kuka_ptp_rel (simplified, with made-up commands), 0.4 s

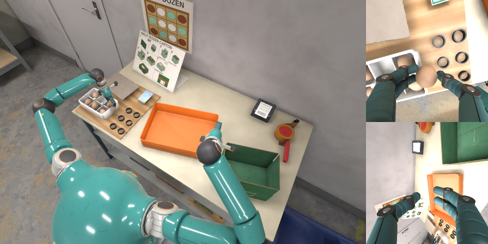R joints 63 116 11 125 106 -81 -133, 426 -293 408, 72 8 -69, -69 -8 -72, 26, tips 0 -22 146, 12 21 147, -12 21 147. L joints 90 88 -59 90 -83 89 -90, 533 409 123, 5 -3 -100, -42 -91 1, 35, tips 0 27 145, 12 -24 146, -12 -27 147. Torso joints 405. Base. Camera -12 -364 1117, 50 25 -83, 44 -90 -1

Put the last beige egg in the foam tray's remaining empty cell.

R: GRIP(25.4)
L: PTP_REL {A1 0.94, A2 -3.74, A3 -1.05, A4 -22.05, A5 -3.12, A6 3.47, A7 -5.56}
L: GRIP(21.0)
